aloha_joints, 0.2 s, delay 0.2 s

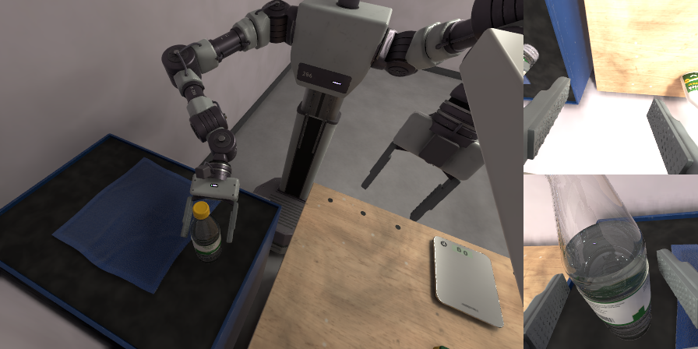R joints 75 34 -93 92 -6 -40 -89, 742 -79 99, 87 31 -38, 33 -94 0, 92. L joints 137 33 -127 87 -62 29 131, 614 231 292, 32 -14 -94, 27 96 -5, 81. Torso joints 804. Camera 934 97 613, -62 -21 -76, -41 91 9
[2.386, 0.567, -2.215, 1.526, -1.088, 0.499, 2.285, 0.78, 1.303, 0.597, -1.627, 1.609, -0.110, -0.690, -1.554, 0.89, 0.804]

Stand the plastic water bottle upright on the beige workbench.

[2.406, 0.741, -2.178, 1.478, -1.032, 0.457, 1.800, 0.68, 1.302, 0.561, -1.625, 1.532, -0.107, -0.650, -1.559, 0.61, 0.804]
